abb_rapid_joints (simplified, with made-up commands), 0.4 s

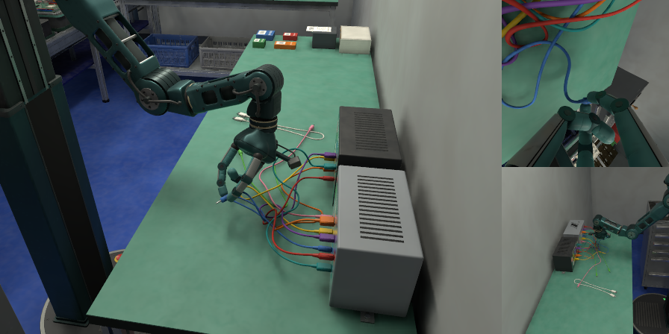R joints 12 33 78 -7 -109 111, 487 -199 945, -37 -61 -70, -44 -54 71, 20, tips 0 29 106, 11 6 154, -11 7 154. Torso joints 730. Base. Camera 660 -893 1488, -15 82 -56, 98 18 -1
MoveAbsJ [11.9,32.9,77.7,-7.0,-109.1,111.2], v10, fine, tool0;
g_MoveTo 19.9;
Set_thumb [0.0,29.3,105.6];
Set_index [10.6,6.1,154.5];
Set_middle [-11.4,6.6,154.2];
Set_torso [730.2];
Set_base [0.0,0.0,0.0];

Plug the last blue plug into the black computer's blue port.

MoveAbsJ [2.0,23.8,94.8,-8.6,-111.3,87.6], v200, fine, tool0;
g_MoveTo 5.4;
Set_thumb [0.0,29.3,105.7];
Set_index [-4.7,-2.5,146.0];
Set_middle [3.8,-2.0,145.2];
Set_base [0.1,0.0,0.0];
